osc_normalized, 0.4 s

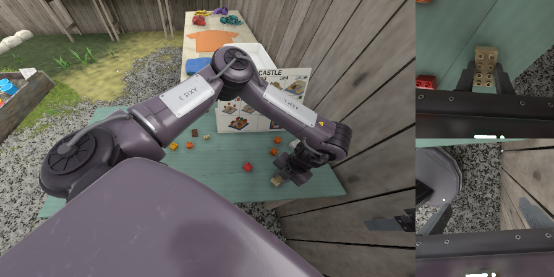R 403 -283 222, 0 1 -100, 70 -71 0, 110. L 443 -66 38, 0 0 -100, -24 -97 0, 30. Base. Head 39 55. Camera 111 41 597, 44 36 -82, 63 -78 0

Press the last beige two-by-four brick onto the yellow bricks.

[0.000, 0.005, 0.001, 0.000, 0.000, 0.000, -1.00, -0.153, 0.675, 0.115, -0.001, -0.009, 0.589, 1.00, 0.000, 0.000, 0.000, 0.000, 0.000]
